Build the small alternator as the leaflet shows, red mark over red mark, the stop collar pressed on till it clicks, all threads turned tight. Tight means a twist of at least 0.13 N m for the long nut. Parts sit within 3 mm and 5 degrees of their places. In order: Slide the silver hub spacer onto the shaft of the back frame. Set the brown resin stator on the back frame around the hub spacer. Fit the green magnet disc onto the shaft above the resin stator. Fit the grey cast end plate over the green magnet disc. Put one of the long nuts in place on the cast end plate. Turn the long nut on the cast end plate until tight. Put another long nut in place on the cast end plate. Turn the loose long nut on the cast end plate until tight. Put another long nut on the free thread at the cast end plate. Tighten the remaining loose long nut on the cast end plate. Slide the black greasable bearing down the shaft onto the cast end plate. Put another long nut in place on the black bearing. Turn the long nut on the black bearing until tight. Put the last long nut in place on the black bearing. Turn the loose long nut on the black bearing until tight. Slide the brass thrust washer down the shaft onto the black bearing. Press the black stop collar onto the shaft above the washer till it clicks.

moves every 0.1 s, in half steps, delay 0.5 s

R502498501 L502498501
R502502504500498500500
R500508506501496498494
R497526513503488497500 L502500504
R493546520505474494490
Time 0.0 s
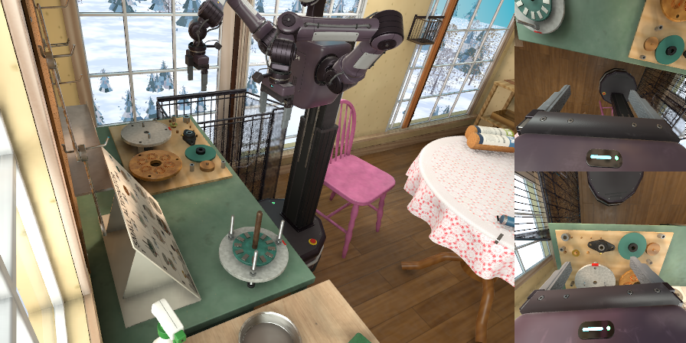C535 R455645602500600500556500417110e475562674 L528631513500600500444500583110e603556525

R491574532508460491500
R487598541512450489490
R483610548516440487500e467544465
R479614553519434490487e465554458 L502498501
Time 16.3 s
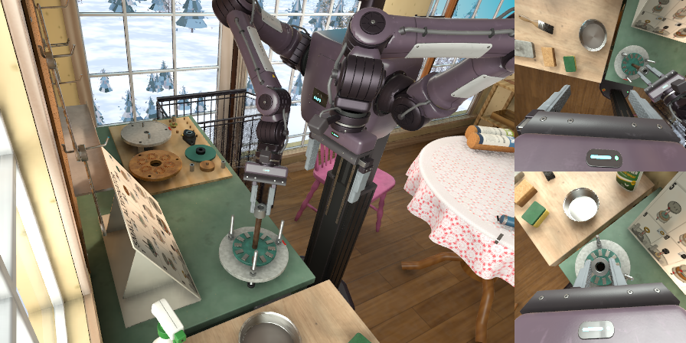C535 R520659429495587450401500510031e492549510 L549604393500600500441500580110e623529409

R500562503e477578499
R500558503e483572501
R502544504e487560503
R502528504e491542505
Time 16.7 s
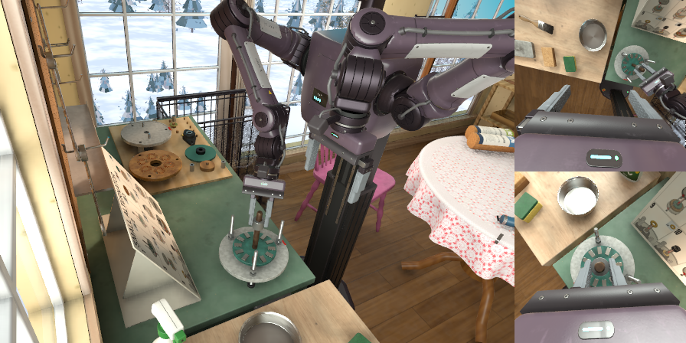C535 R520672429495587450401500510031e490557505 L549604393500600500441500580110e623529409

R500514503e492530506
Re492520509
R500500503
R500500503
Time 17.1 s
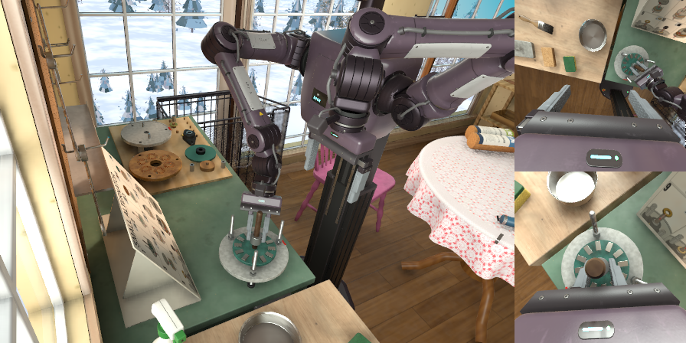C535 R520686429495587450401500510031e485575504 L549604393500600500441500581110e623529409

hold
hold
R500500503500500500515
hold
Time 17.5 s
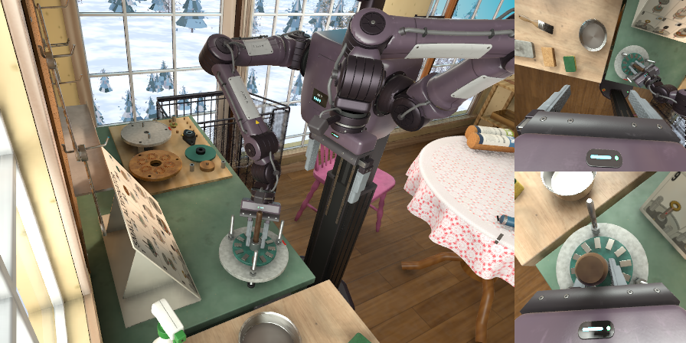C535 R520690429495587450401500510031e483581506 L549604393500600500441500580110e623529409

hold
hold
hold
hold
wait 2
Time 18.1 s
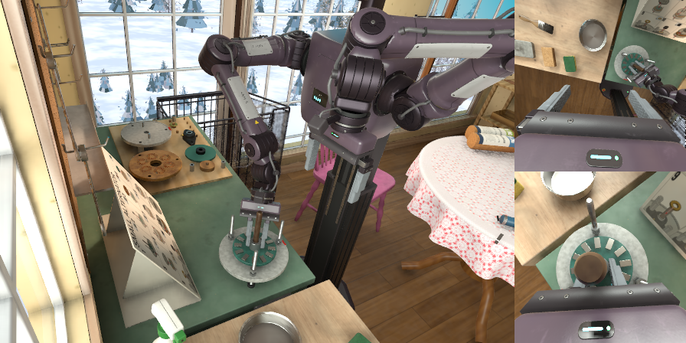C535 R520690429495587450401500510031e483582506 L549604393500600500441500580110e623529409

R500494503
R500488503
R500474503
R500456503
R502436504
R502420504
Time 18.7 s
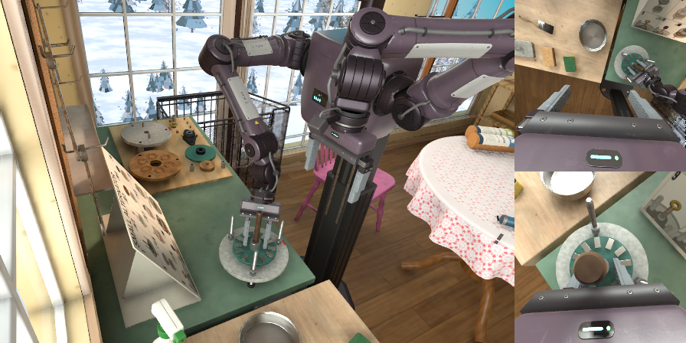C535 R520691429495587450401500510046e483582506 L549604393500600500441500580110e623529409

R500410503
R500408503e502442520
R497414503500502500500e506446518
R493426505502506501504
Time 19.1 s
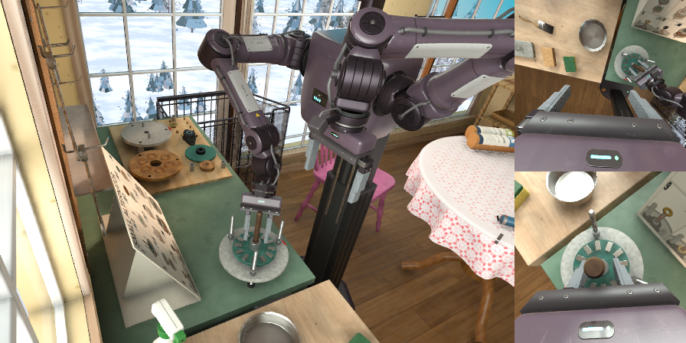C535 R520683429495587450401500510046e482578508 L549604393500600500441500580110e623529409

R480446512506516500500
R459466521507530498513
R430484533511552496500
R407494545516572493519
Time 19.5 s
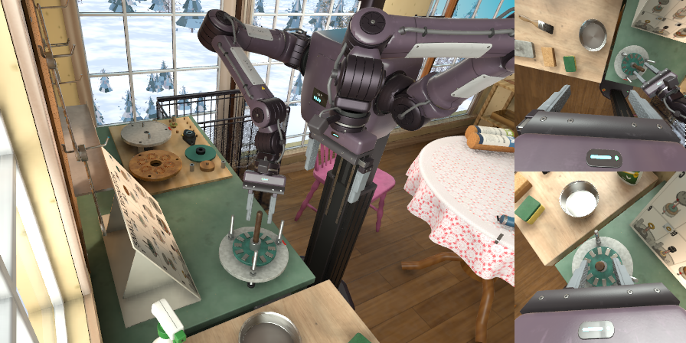C535 R520664429495586450401500510046e482567512 L549604393500600500441500580110e623529409

R392498551517586489500e497502503
R384500557519594484511e494504508
R380502561515598482500e488512514
R383502561512598479512e493504515
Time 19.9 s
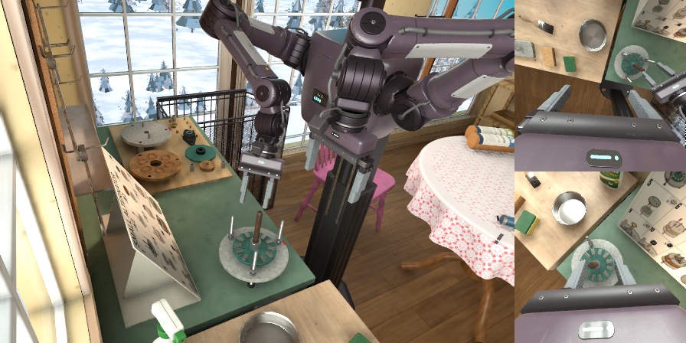C535 R513654432487589455404500528059e482559516 L549604393500600500441500580110e623529409

R386500561508598478500e491504516
R390496556504598477510e487514518
R395500553499594476500e489514517
R403500547495586481505e489516517
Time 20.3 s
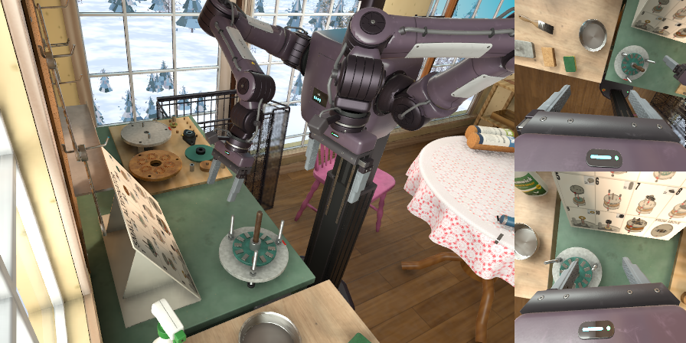C535 R489653443475595481442501581082e481559519 L549604393500600500441500580110e623529409

R419496537494568485500
R443498528495550491500
R467498517497530495500
R485498508497514497500
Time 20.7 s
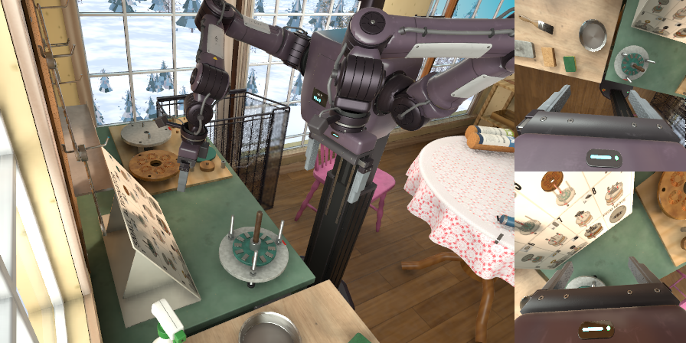C535 R464654455488599501513500599104e478560524 L549604393500600500441500580110e623529409

hold
R502500501500502500500
hold
hold
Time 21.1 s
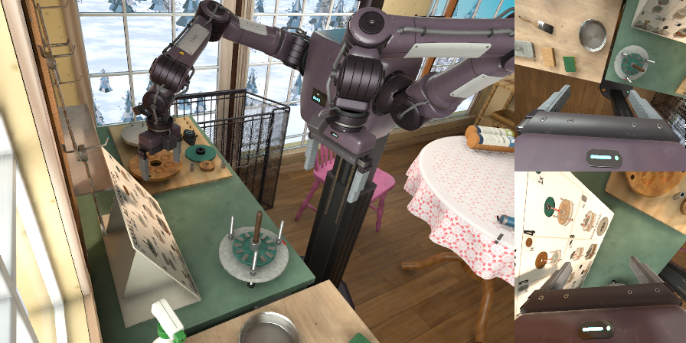C535 R448654462499600501557500582109e476564528 L548604393500600500441500580110e623529409

R502498504
R502498504
hold
R505498504
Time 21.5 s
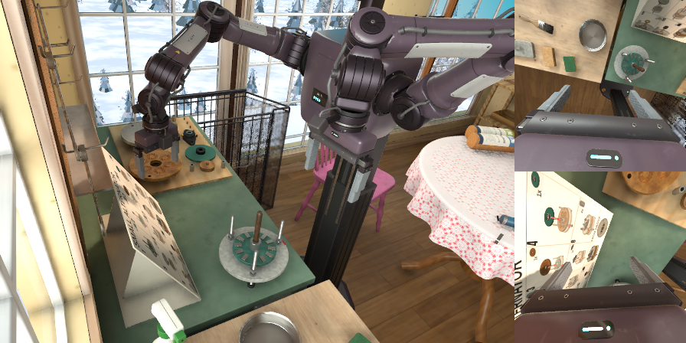C535 R447654462500600500561500579109e475565529 L549604393500600500441500580110e623529409

hold
hold
hold
B501498496
B502492485
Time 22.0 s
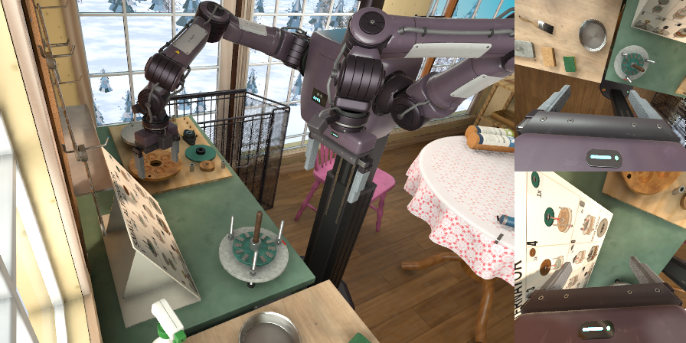C535 R447654462500600500561500579109e475565529 L549604393500600500441500580110e623529409

R499500504 B505483470
B507475455
B509468443
B510464435
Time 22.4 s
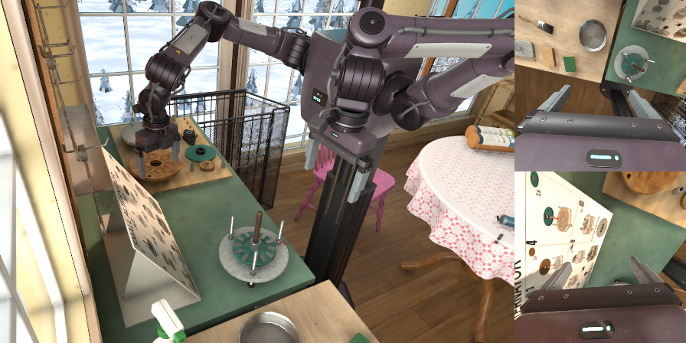C535 R447654463500600500561500579109e475565529 L548604393500600500441500581110e623529409

B510462431
B509462432
B509465437
B508470445
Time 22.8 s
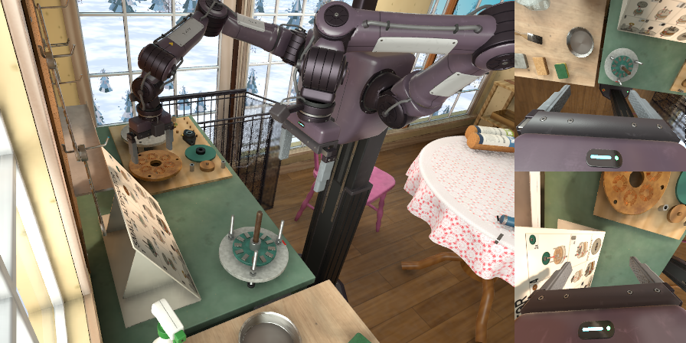C535 R436654483500600501569499572109e471565543 L530604403500600501450499586110e609529411

B506477456
B504484470
B502493486
hold
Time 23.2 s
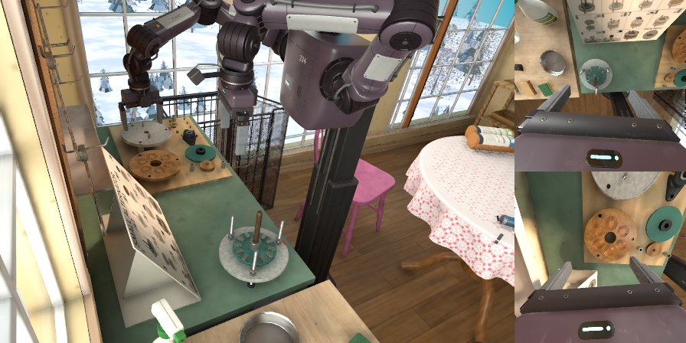C535 R419654528501600500582500557109e467565579 L494604431500600500468500595110e575529421

hold
hold
hold
hold
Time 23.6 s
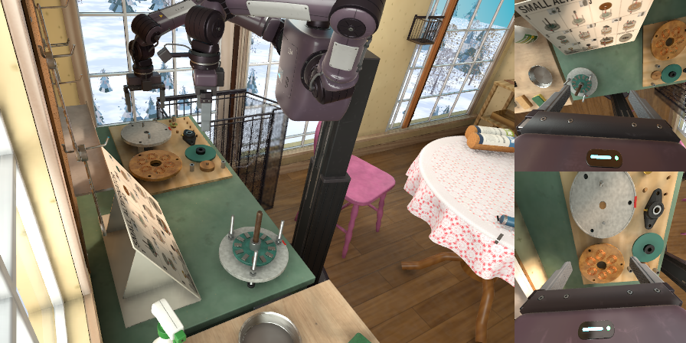C535 R415654555500600500589500546109e469565602 L478604450500600500480501598110e554529431

hold
hold
hold
hold
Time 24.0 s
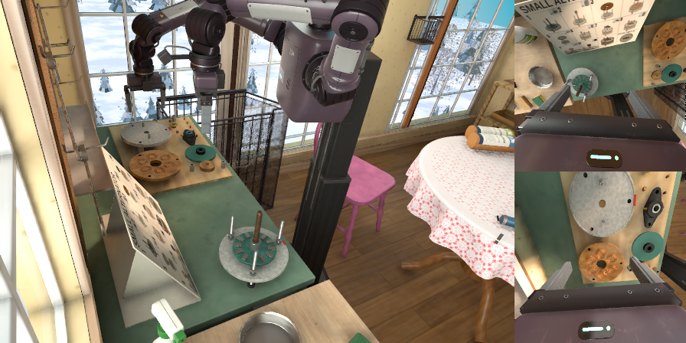C535 R416653553500600501589500547109e469565603 L479604447500600500480500598110e553529431

hold
L503500500
L503500497502498501500
L504500493503494503500
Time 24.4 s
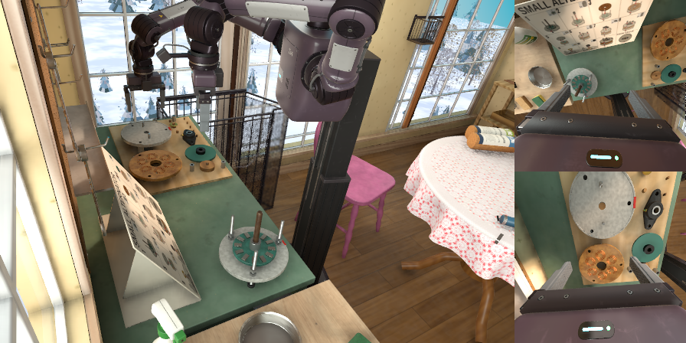C535 R415654554500600500589500546109e469565603 L478604449500600500480500598110e553529431

L507502488506492502500
L510506482506490502500
L511508478507490504500
L512510476510488503500
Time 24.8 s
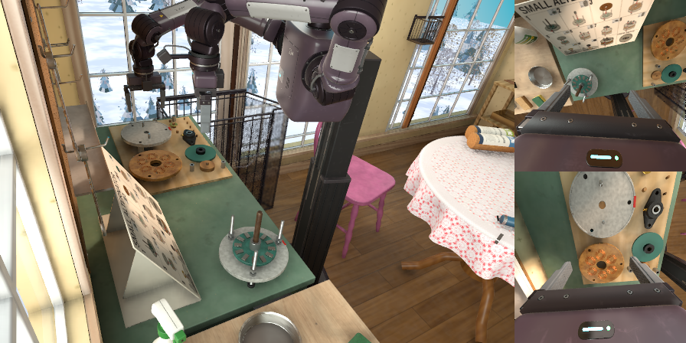C535 R416654554500600500589500546109e469565603 L479604448500600500480500598110e553529431

L515514476512486505500e521524478
L515518476513484506500e525526477
L516522477515482504500
L516526477517482504500
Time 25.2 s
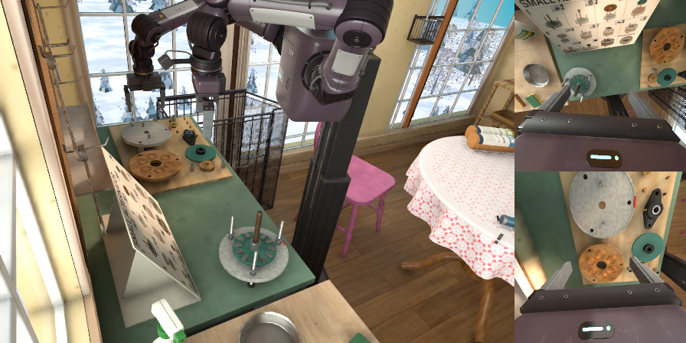C535 R416654554500600500589500546109e469565603 L480605445498600505473495596110e556532428

L515532482520482504500
L515538489522482502500e522552471
L517546496523482501500e522556474
L515550504524484502500e520566473
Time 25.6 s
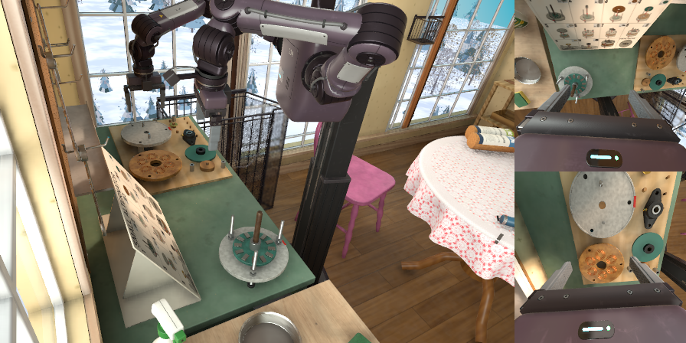C535 R416654554500600500589500546109e469565603 L482609439494599514463485592110e562538422

L510552516527486502500e518574473
L507554526530486502500e512582476
L505558538531488500500e508584481
L500558550531492500500e500584487
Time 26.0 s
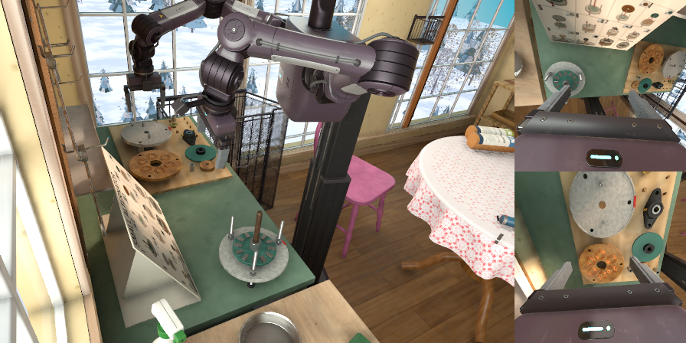C535 R416654554500600500589500546109e469565603 L485617435489595528452470582110e569550415

L493554562531496503500e492592491
L485550571532502506500e486596498
L480548580530506507500e475592502
L471540591529512512500e461596509
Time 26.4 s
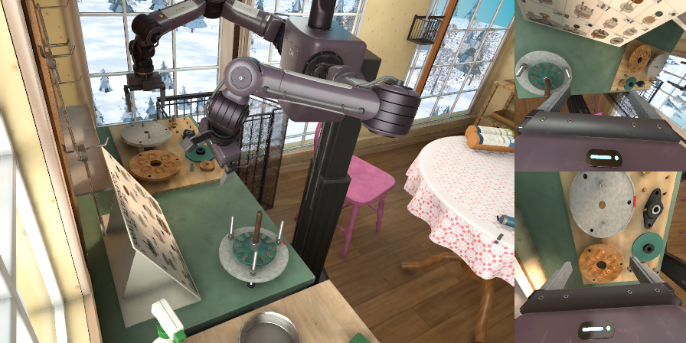C535 R416654554500600500589500546109e469565603 L487629439483587547444452567110e574567409

L463534597527520515500e440594515
L456526602521526518500e424580519
L454520605516528521500e415564523
L458518609512530520500e410548526
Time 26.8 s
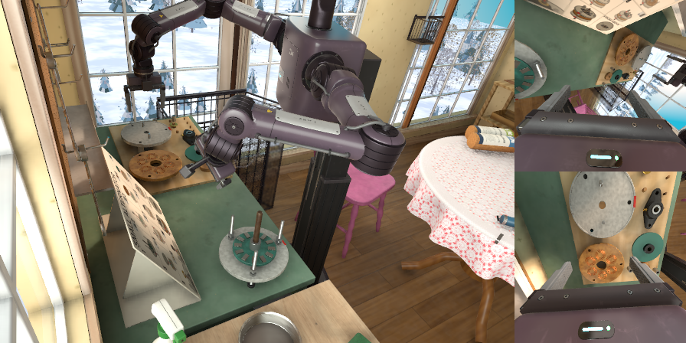C535 R416654554500600500589500546109e469565603 L483641452481572567444436553110e573588407

L464514611506534521500e403532531
L471512612502536523500e399520536
L479512613499538523500e398506540
L484512606495538522500e397494544
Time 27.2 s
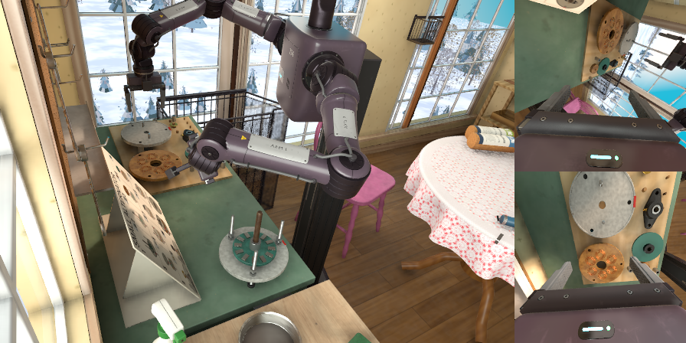C535 R416654554500600500589500546109e469565603 L474649474486556582461421547110e561606409

L489514598489540522500e400478547
R503500503 L493518586485540524500e404466550
L495520574481540526500e411456553
L495522559478538526500e418450554
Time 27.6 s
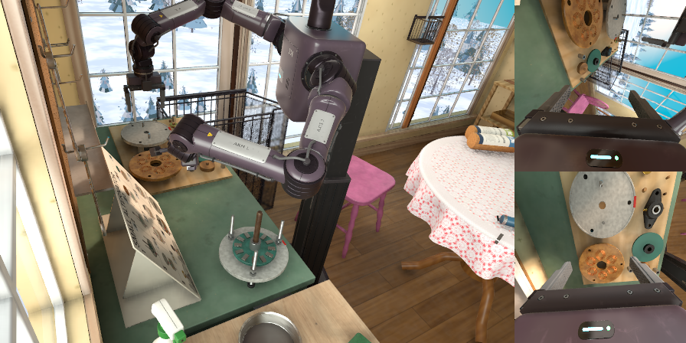C535 R416654554500600500589500546109e469565603 L466653498500551586488415551110e541614416

L494524542475536526500e425442555
L491524526472534524500e435440558
L485522511471534525500e443434559
L480522499471532525500e448434558
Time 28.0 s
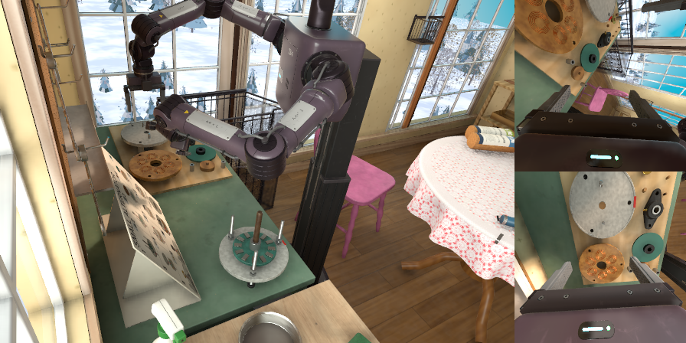C535 R415654554500600500589500546109e469565603 L463656518517560579519420557110e520610425

L473518488469528524500e457436558
L471512478469526524500e468438554
L468506470471524522500e476440550
L466502466472522521500e482446550
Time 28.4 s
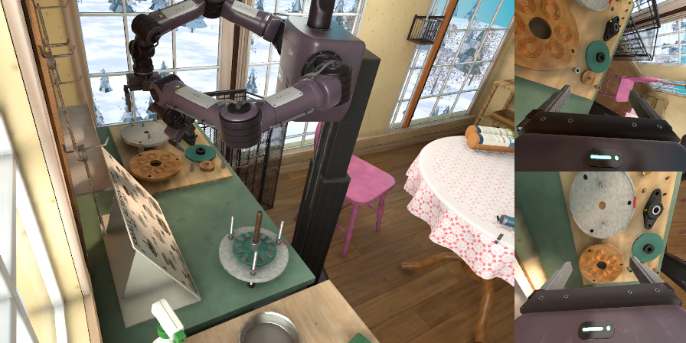C535 R415654554500600500589500546109e469565603 L460662527523577559550438561110e504598437

L463496463473518519500e487448547
L463490463475516518500e490454546
L466488466477514515500e492462543
L470486467480512515500e495470537
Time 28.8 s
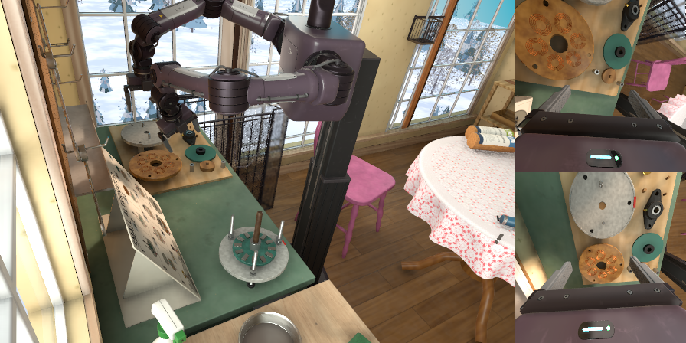C535 R415654554500600500589500546109e469564603 L454666523518592535572463559110e495584448

L475484471483510511500e497474531
L481486476487508510500e497484526
L484488481489506507500e498488522
L490492487493502505500e499490517
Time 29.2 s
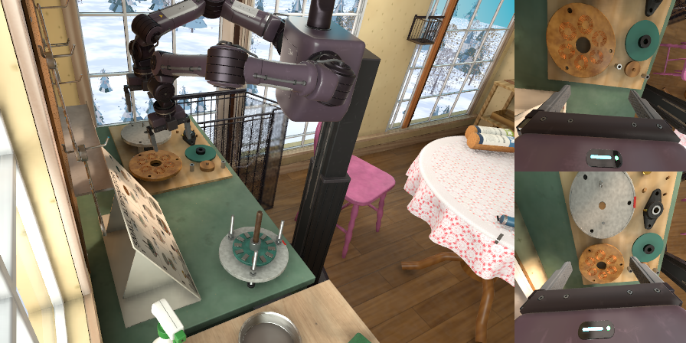C535 R415654554500600500589500546109e469565603 L445665516509599514584485553110e493572457

Le498498512
hold
L504498498
hold
